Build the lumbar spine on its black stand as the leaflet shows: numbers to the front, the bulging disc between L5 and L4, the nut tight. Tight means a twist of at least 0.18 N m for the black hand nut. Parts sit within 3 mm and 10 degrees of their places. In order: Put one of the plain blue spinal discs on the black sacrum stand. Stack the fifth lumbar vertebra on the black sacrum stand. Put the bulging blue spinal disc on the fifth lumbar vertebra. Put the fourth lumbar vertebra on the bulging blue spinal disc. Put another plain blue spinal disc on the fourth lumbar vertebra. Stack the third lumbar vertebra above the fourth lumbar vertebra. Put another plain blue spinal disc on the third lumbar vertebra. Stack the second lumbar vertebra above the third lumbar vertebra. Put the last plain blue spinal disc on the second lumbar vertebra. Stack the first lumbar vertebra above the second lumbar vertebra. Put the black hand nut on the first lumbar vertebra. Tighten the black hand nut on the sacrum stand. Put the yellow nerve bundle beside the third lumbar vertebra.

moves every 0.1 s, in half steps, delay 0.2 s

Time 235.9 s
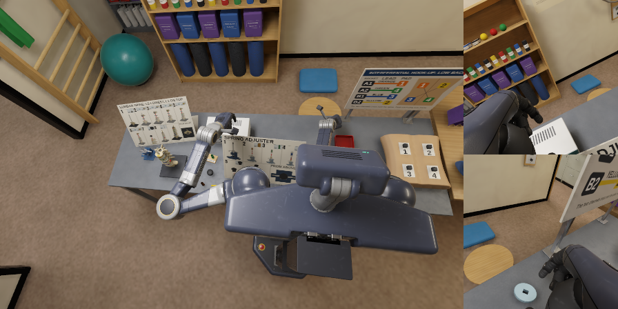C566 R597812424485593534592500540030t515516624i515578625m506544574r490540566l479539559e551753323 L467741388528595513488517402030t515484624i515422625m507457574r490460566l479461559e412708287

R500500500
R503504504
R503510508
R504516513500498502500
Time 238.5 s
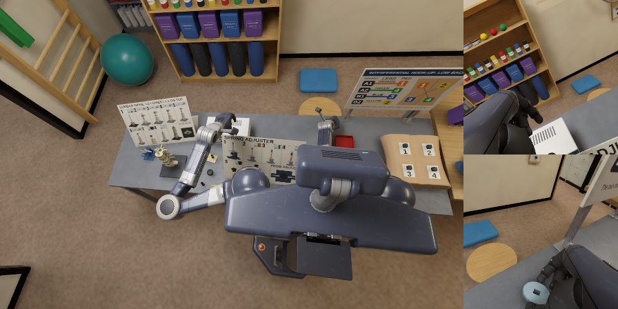C566 R597823429484593534591501542018t516523625i515568626m506544574r490540566l479539559e558755328 L467741388528595513488517402030t515484624i515422625m507457574r490460566l479461559e412708287

Rt500508498i501495498m500500499r500500499l500501499
Rt500511497i501491497m500500497r500500497l501500497
Ri501492498l501501497
Rm500500497r500500497
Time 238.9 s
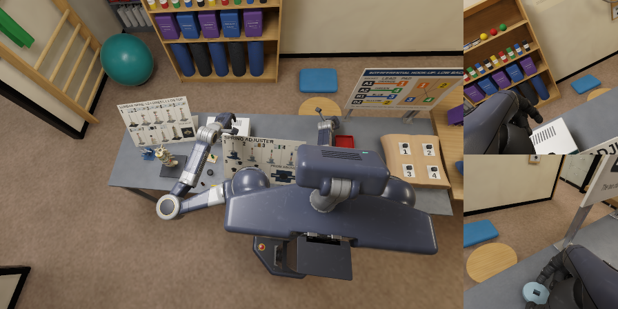C566 R597823429483593534591501542016t516524625i515566625m506544574r490540566l478539559e558755328 L467741388528595513488517402030t515484624i515422625m507457574r490460566l479461559e412708287

Rm500500497r500500497l501500498
Rm500500497r500500497l500500498
R504500497m500500497r500500497l500500498
R504492497
R502480498m500500497r500501497l500501498
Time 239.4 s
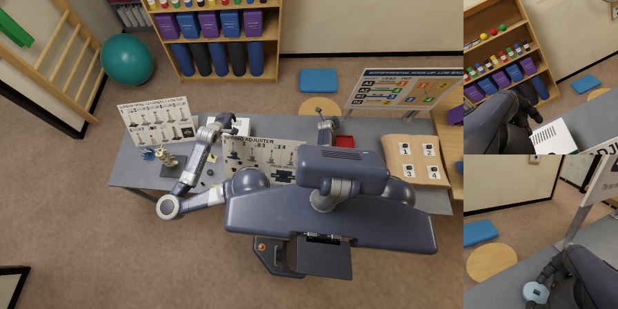C566 R597823429483593534591501542015t516524624i515566625m507544569r490540561l479540555e558755328 L467741388528595513488517402030t515484624i515422625m507457574r490460566l479461559e412708287

R500462498t500506499i501494499m500500497
R502446498t500505499i501496499r500501499e476484502
R502428498m500500501r499501501l500500501e470476503
R502412498e470472505
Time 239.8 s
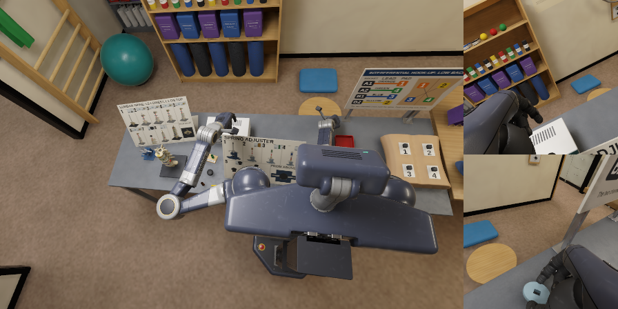C566 R597819429484593534591500542015t515525624i515566625m507544566r490541558l479541553e556754327 L467741388528595513488517402030t515484624i515422625m507457574r490460566l479461559e412708287

R502400498i500495499m500500502r500500502e471468507
R502394498e471464511
R502392498t501506499i501494499e474462514
R502392498t501507499i501493499r500501499e477458518
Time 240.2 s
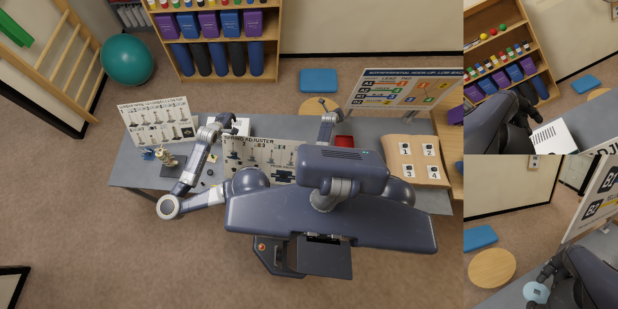C566 R597800429484593534591500542016t515525624i515567625m507544567r490541559l478541554e549748328 L467741388528595513488517402030t515484624i515422625m507457574r490460566l479461559e412708287

R497392496i501492498m500500499l500500499e479454518
R491392497m500501498r500501498e480454515
R481394493500498500500t500506499i500494499m500500499e477454510
R468400489500496500500t500505499i500496499e474454504
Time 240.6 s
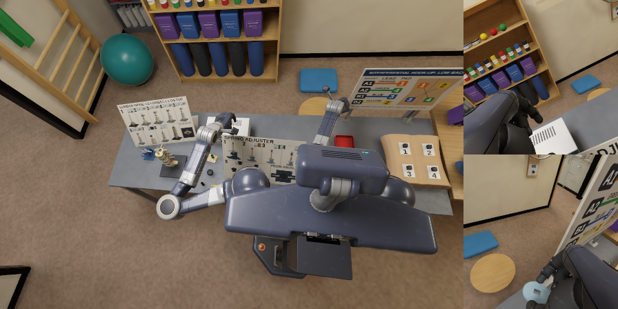C566 R597776429484593534591500542015t516525624i515567625m507544567r490542559l478541554e544739331 L467741388528595513488517402030t515484624i515422625m507457574r490460566l479461559e412708287

R447412487500496500500m500500501r500499501l501500501
R428428484500494500500m500500501
R413452478500494500500i501495499m500500502
R403474476500494500500t501506499i501494499m500500501e467492459
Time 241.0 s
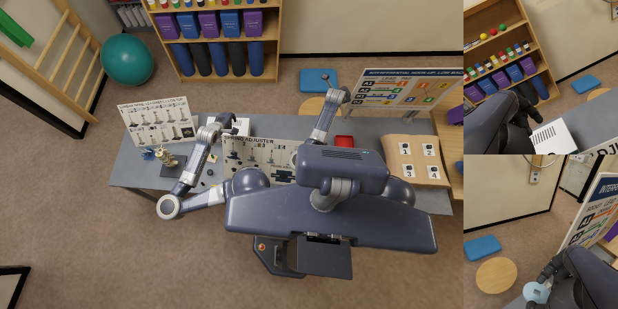C566 R589754427483593534590500544016t515524625i515566625m507544566r490542558l478540553e538729331 L467741388528595513488517402030t515484624i515422625m507457574r490460566l479461559e412708287

R399490476500492500500t501505499i501495499e468496455
R399500476500492500500r500500501l500500501
R409508479500492500500t500505499
R424512480500492500500m500500501
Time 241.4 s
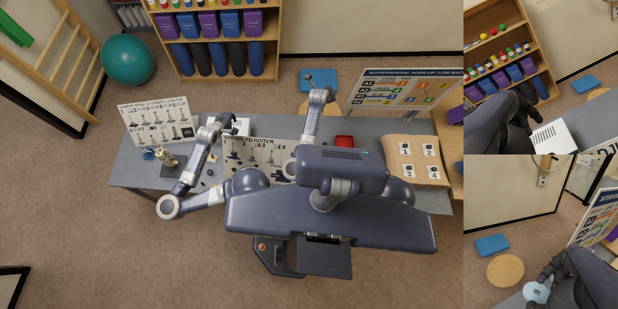C566 R567747423482593533587500549016t516524625i515567625m507544567r490541559l479540554e530727322 L467741388528595513488517402030t515484624i515422625m507457574r490460566l479461559e412708287

R449518486
R472522492498496502500
R489514496
hold
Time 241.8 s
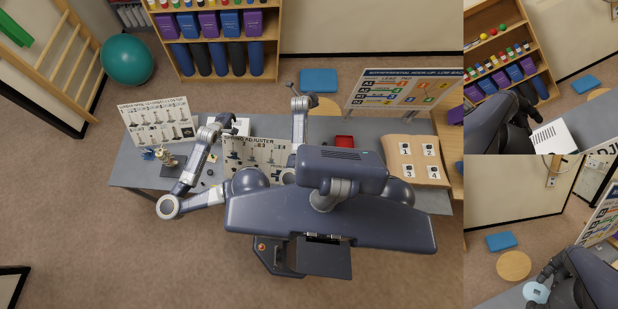C566 R550750419481593532585499553016t516524625i515567625m507544568r490541560l479540555e527731315 L467741388528595513488517402030t515484624i515422625m507457574r490460566l479461559e412708287

hold
hold
hold
R502500498e498494498 L502500498
Re499492496 Le500498500
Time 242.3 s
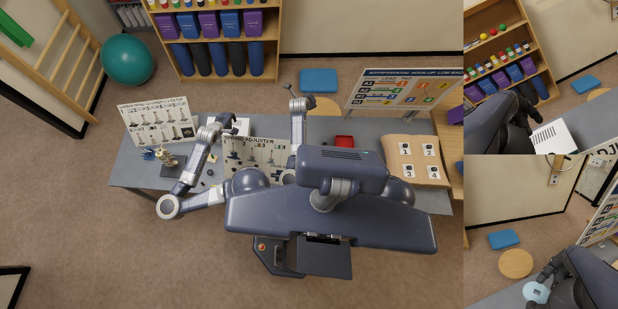C566 R549752419479593531584501554016t516524625i515567625m507544568r490541560l479540555e527731314 L467741388528595513488517402030t515484624i515422625m507457574r490460566l479461559e412708287

Re501492496 Le502494500
Re503490495 Le502490498
Re505488495 Le502488498
Re507484493 Le504488497
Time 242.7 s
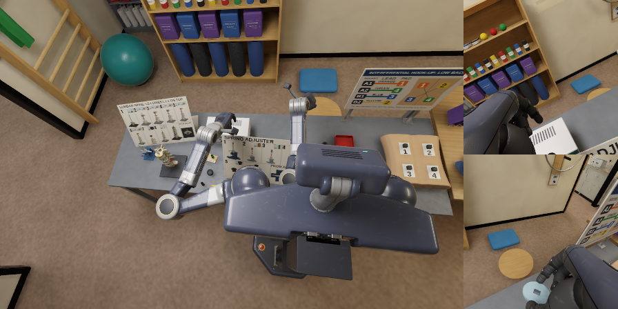C566 R548752419479593531584501554016t516524625i515567625m507544568r490541560l479540555e527730313 L467741388528595513488517402030t515484624i515422625m507457574r490460566l479461559e412707287

Re507482493 Le504486497
Re507482493 L502500498e504484497
R502500498e509482494 Le504484497
Re509480494 Le506484497
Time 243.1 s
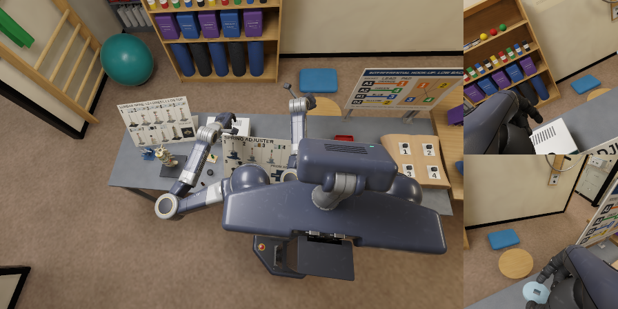C566 R548752419479593531584501554016t516524625i515567625m507544568r490541560l479540555e528726312 L467741388528595513487517402030t515484624i515422625m507457574r490460566l479461559e413704286

Re509478494 Le506482497
Re509478494 Le506482497
Re509478494 Le506484497
Re508480497 Le506484499
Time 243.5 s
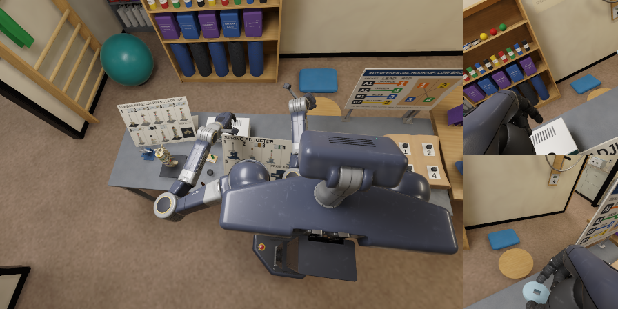C566 R548753419479593531584501554016t516524625i515567625m507544568r490541560l479540555e530722311 L467741388528595513488517402030t515484624i515422625m507457574r490460566l479461559e414700285

R502498498e506484497 Le504486499
Re504488499 L502496498e502490500
R502496498e504490499 Le502494500
Re502494500
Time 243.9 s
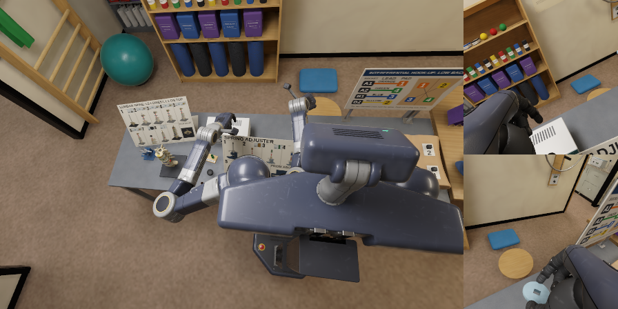C566 R548753419479593531584501554016t516524625i515567625m507544568r490541560l479540555e532717310 L467741388528595513488517402030t515484624i515422625m507457574r490460566l479461559e415697284

hold
hold
hold
hold
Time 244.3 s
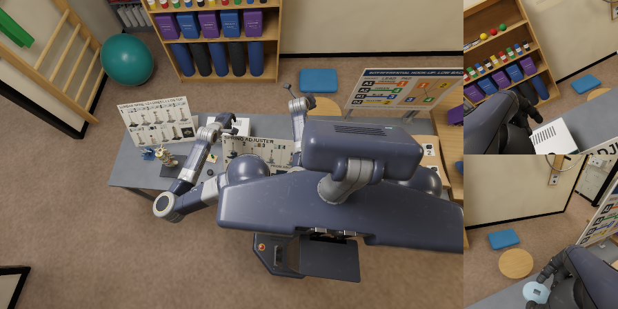C566 R548752419479593531584501554016t516524625i515567625m507544568r490541560l479540555e533716310 L467741388528595513488517402030t515484624i515422625m507457574r490460566l479461559e416696284

B500501502
B501505509
R502498498 B502510519
B502515529
B502519539
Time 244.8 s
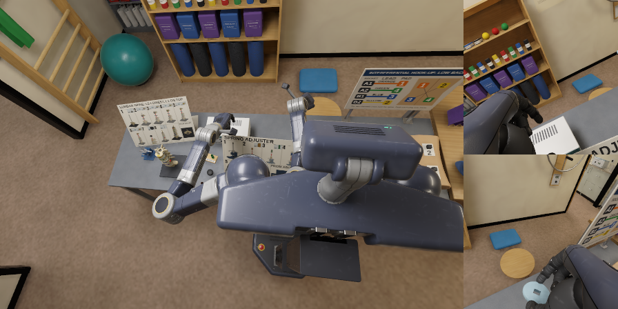C566 R545752419478593531583501556016t516524625i515567625m507544568r490541560l479540555e531716310 L464741387527595514489517402030t515484624i515422625m507457574r490460566l479461559e415696283

L497500496 B503524548
B504529556
B504532563
B503534569
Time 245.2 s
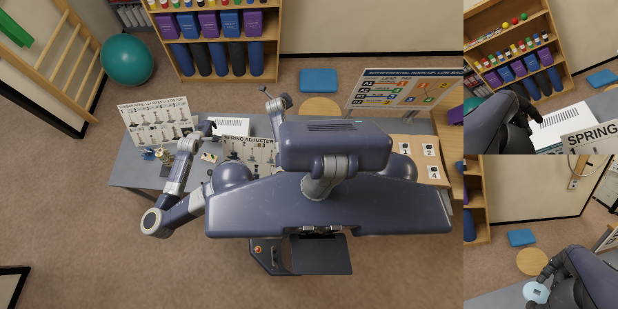C566 R516752422475593528575501566016t516524625i515567625m507544568r490541560l479540555e519716311 L440741379526595517502517402030t515484624i515422625m507457574r490460566l479461559e406696271

B503536573
R503496495502500500500 B504538576
B504539578
Rt501505499 B504539577
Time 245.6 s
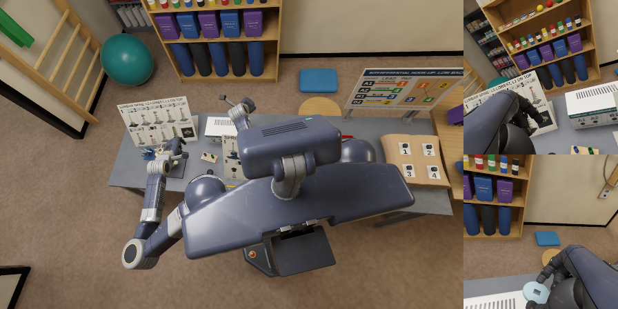C566 R468752417469593522559501581016t516524625i515567625m507544568r490541560l479540555e496716310 L404741358521595522523517404030t515484624i515422625m507457574r490460566l479461559e394696247

B504538575
B503537573
B503535569
B504531563
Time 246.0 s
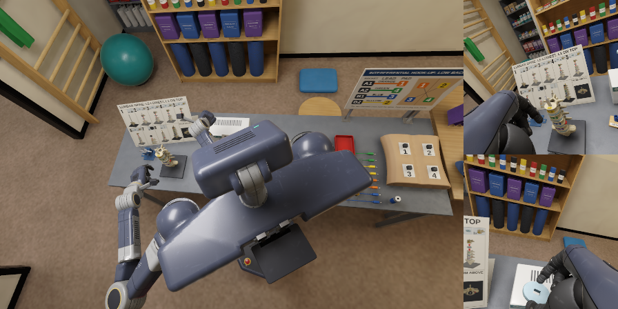C566 R419752400465593514538500592016t516524625i515567625m507544568r490541560l479540555e472716302 L370741328516595527546517413030t515484624i515422625m507457574r490460566l479461559e387696217

R506498499 B503527556
B503524548
B503520538
B502514529
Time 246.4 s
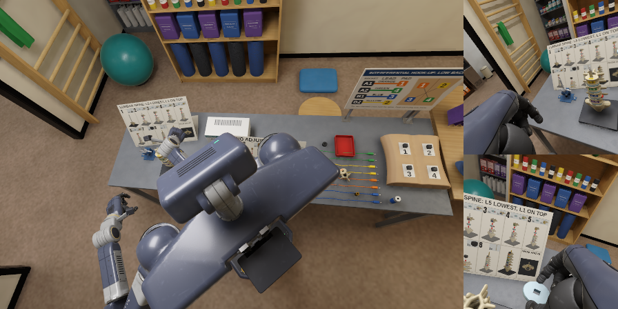C566 R384752378463593508520500598016t516524625i515567625m507544568r490541560l479540555e453716292 L349741298510595529561517423030t515484624i515422625m507457574r490460566l479461559e387696192

B501509519
B501504509
hold
hold
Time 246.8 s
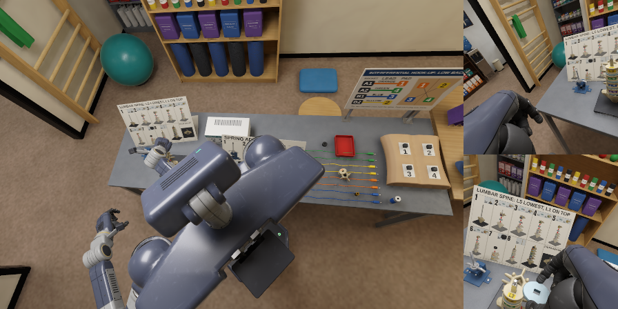C566 R371752367463593505513500599016t516524625i515567625m507544568r490541560l479540555e445716285 L342741285508595530567517428030t515484624i515422625m507457574r490460566l479461559e389696180

hold
hold
hold
R492500503
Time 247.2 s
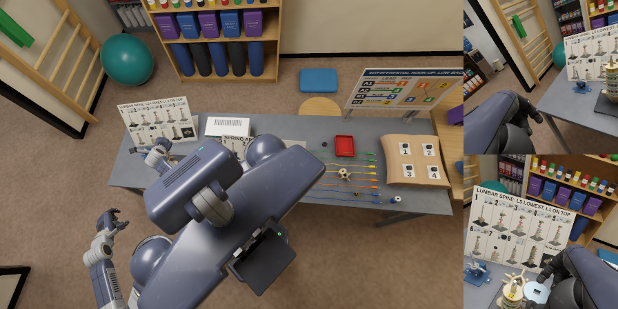C566 R371752368462593505513500599016t516524625i515567625m507544568r490541560l479540555e445716285 L343741285508595530567517428030t515484624i515422625m507457574r490460566l479461559e389696179

R483500509 L504498501
R474500514
R466502518
R470504515
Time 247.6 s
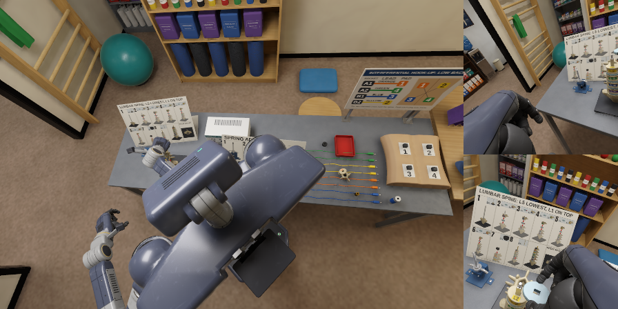C566 R368753369463593505513500599016t516524625i515567625m507544568r490541560l479540555e443716287 L342741285508595530567517428030t515484624i515422625m507457574r490460566l479461559e389696179

R481504509
R490504504
R498504500
R502504500
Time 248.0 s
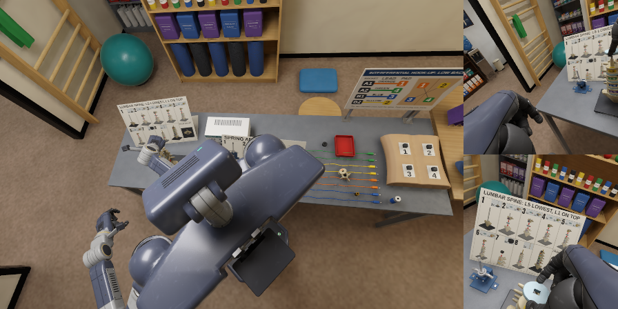C566 R362754372463593505513500599016t516524625i515567625m507544568r490541560l479540555e439713293 L342741285508595530567517428030t515484624i515422625m507457574r490460566l479461559e389696179

R502506500
R502506500
R504504501
R504504501
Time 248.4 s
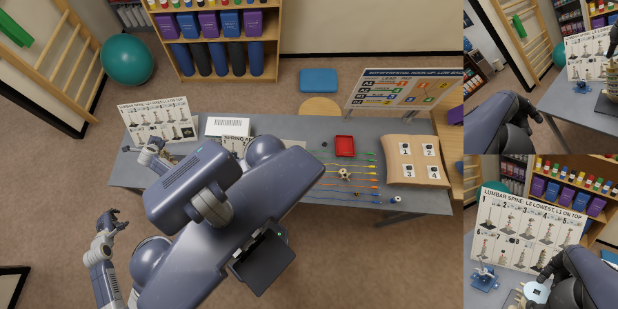C566 R361755372463593505513500599016t516524625i515567625m507544568r490541560l479540555e439714294 L342741285508595530567517428030t515484624i515422625m507457574r490460566l479461559e389696179

R504506499
hold
hold
hold
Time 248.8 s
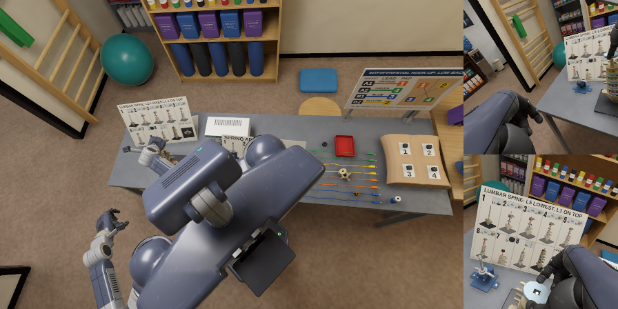C566 R361757372463593505513500599016t516525625i515567625m507544568r490541560l479540555e440714294 L342741285508595530567517428030t515484624i515422625m507457574r490460566l479461559e389696179

R504506501
R504514501
R504516501
R504514499
R504512499
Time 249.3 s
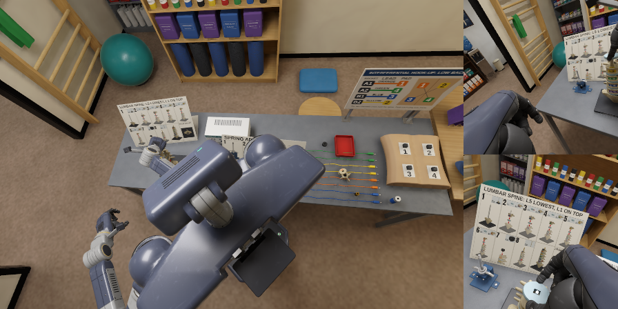C566 R361758372463593505513500599016t516525625i515567625m507544568r490541560l479540555e440715294 L342741285508595530567517428030t515484624i515422625m507457574r490460566l479461559e389696179

R502514500
R502522500
R504526499e501504506
R504522501e501502504
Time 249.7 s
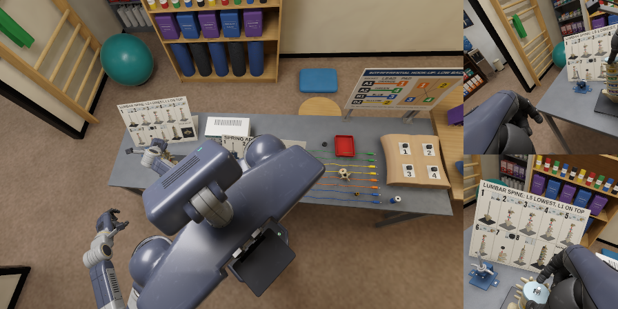C566 R361762372463593505513500599016t516525624i515567625m507544568r490541560l479540555e441717295 L342741285508595530567517428030t515484624i515422625m507457574r490460566l479461559e389696179

R502514500500498500500
R504508499
hold
hold
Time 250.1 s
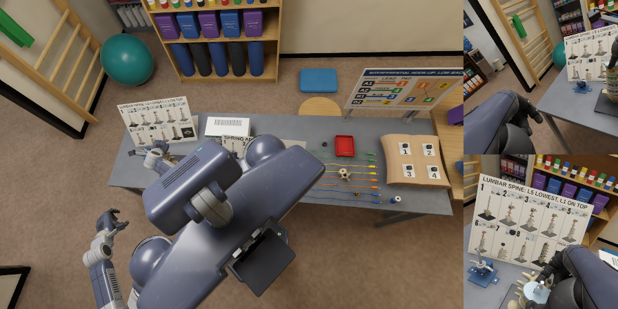C566 R361767372463593504512500599016t516525624i515567625m507544568r490541560l479540555e441718296 L342741285508595530567517428030t515484624i515422625m507457574r490460566l479461559e389696179

hold
Rt500502500i500497500
Rt499500500i500500501
Rt500498500i500501500
Rt500497500i500503500
Rt500496500i500504499
Rt500493500i500508500m500500502r500500501l500500501
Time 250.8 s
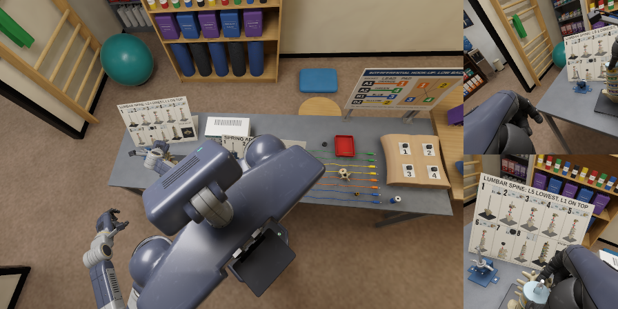C566 R361767372463593504512500599018t516523625i515568626m507544568r490541560l479540555e441718296 L342741285508595530567517428030t515484624i515422625m507457574r490460566l479461559e389696179

Rt499489500i500513500m500500504r500500502l500500502
Ri500511500m499500504r500500503
Rm499500503l500500502
Rm500500502r500500502
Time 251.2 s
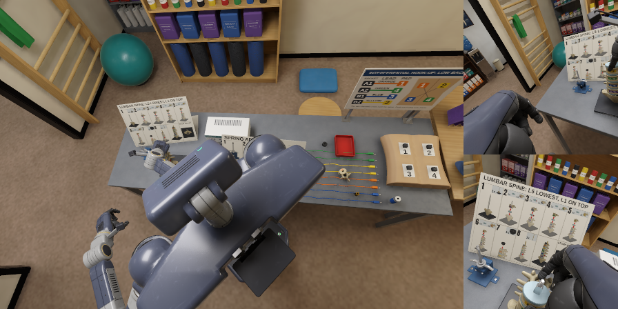C566 R361767372463593504512500599029t516516625i515577626m507544570r490541561l478540556e441718296 L342741285508595530567517428030t515484624i515422625m507457574r490460566l479461559e389696179

Rm500500502r500500502l500500502
hold
Rr500499501
Rr500499501l501499501
R504492499
R506484501
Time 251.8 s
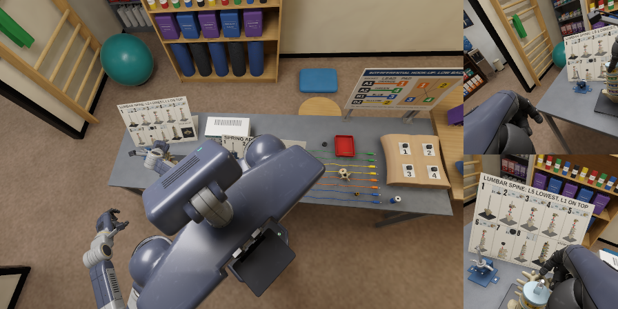C566 R361767372463593504512500599038t515510625i515583625m506544574r490541565l478540559e441718296 L342741285508595530567517428030t515484624i515422625m507457574r490460566l479461559e389696179

R511472502
R517458503
R530440509
R546426519e494480479
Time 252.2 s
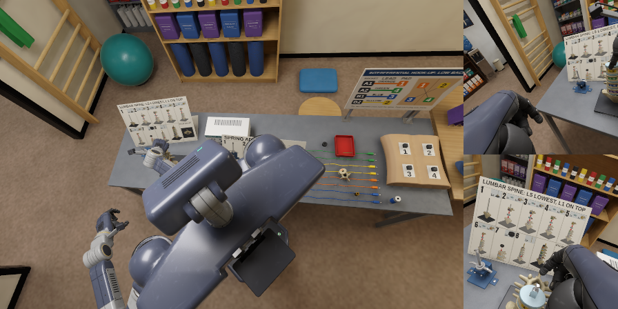C566 R363763372463593504512500599038t515510625i515583625m506544574r490540566l479539559e441717295 L342741285508595530567517428030t515484624i515422625m507457574r490460566l479461559e389696179

R567424527500502500500e498482474
R592434531e506494475
R612454530e514508477
R624474526e523518480
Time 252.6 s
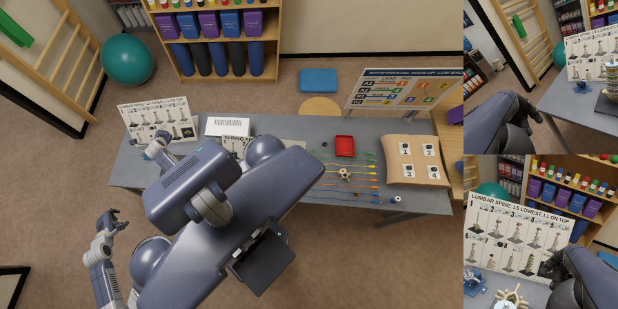C566 R374747377462593505513500599038t515510625i515583625m506544574r490540566l479539559e441714290 L342741285508595530567517428030t515484624i515422625m507457574r490460566l479461559e389696179

R628488525e524524488
R628494525e525526494
R630498523e523528502
R629500521e522528509
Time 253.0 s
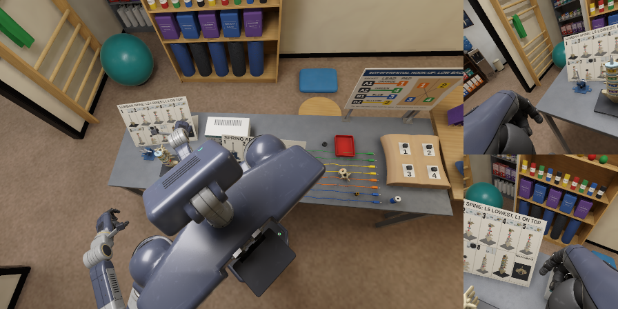C566 R401742383462593505513500599038t515510625i515583625m506544574r490540566l479539559e446718285 L342741285508595530567517428030t515484624i515422625m507457574r490460566l479461559e389696179

R630500523500502498500
R630498523
R628500523
R630500523
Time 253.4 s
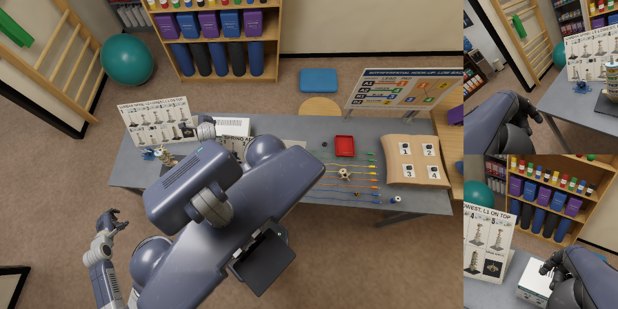C566 R430742388463593505513500599038t515510625i515583625m506544574r490540566l479539559e451724287 L342741285508595530567517428030t515484624i515422625m507457574r490460566l479461559e389696179

R629500521
R629500521
R629500519500502500500
R630500513500504500500e517524588
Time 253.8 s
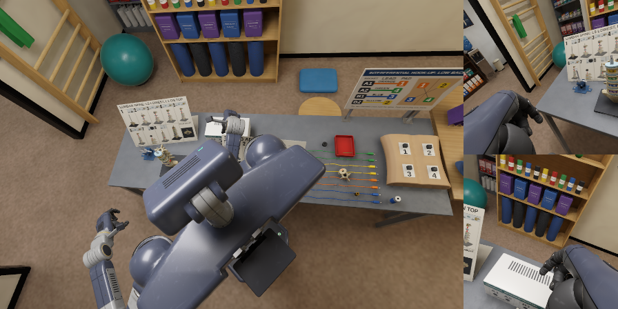C566 R458742392463593505513500599038t515510625i515583625m506544574r490540566l479539559e454732298 L342741285508595530567517428030t515484624i515422625m507457574r490460566l479461559e389696179

R631500505500508498500
R629500495499514496500
R629498483499518494500
R627498471499522494500
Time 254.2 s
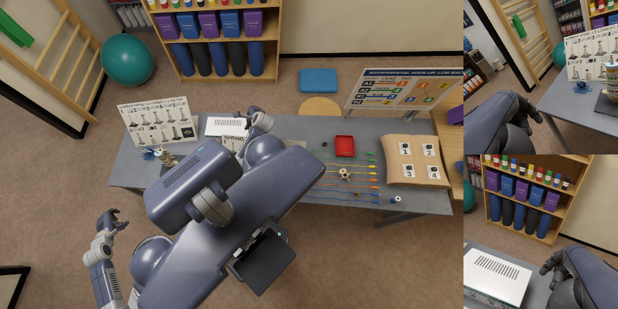C566 R486742394465593507518500598038t515510625i515583625m506544574r490540566l479539559e458737317 L342741285508595530567517428030t515484624i515422625m507457574r490460566l479461559e389696179

R624500463497526492500
R623500457497528492500e548512543
R620500454497528492500e552510542
R620500454494530491500e559510539
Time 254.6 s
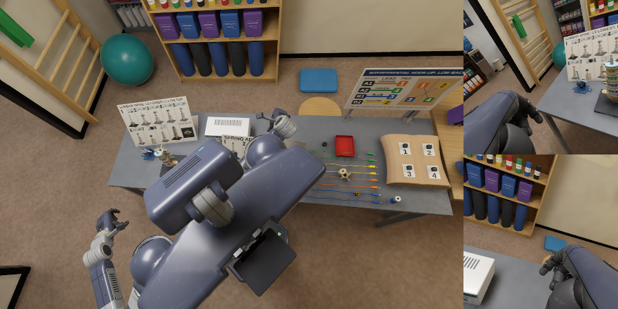C566 R514742387471595511535500594038t515510625i515583625m506544574r490540566l479539559e469742329 L343741285508595530567517428030t515484624i515422625m507457574r490460566l479461559e389696179

R622502453494532491500e562506542
R622500451497530492500e563498552
R622500451495530493500e566490558
R622500453495532493500e568484558
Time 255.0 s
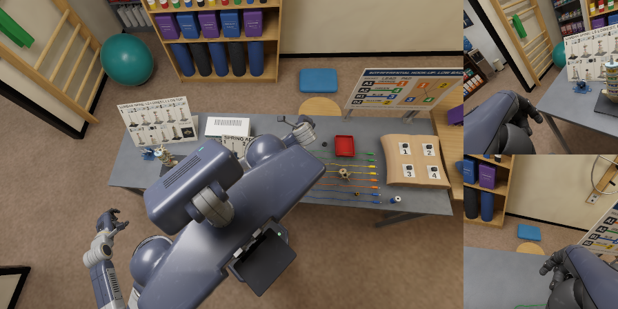C566 R541742377479597513555500583038t515510625i515583625m506544574r490540566l479539559e482744338 L343741285508595530567517428030t515484624i515422625m507457574r490460566l479461559e389696179

R622500453495532493500e572480553
R622500451493530493500e575476546
R622502451493530493500e575476536
R622508453493532493500e569478527
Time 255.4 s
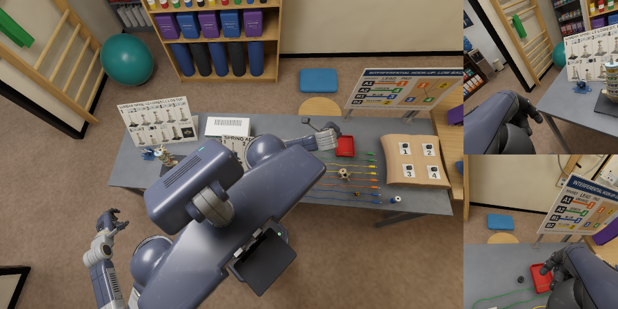C566 R567742366487598513573501568038t515510625i515583625m506544574r490540566l479539559e498740351 L343741285508595530567517428030t515484624i515422625m507457574r490460566l479461559e389696180

R614526455493530493500e555484511
R605552458493526493500e536494496
R583580464495520495500
R555604475497514496500
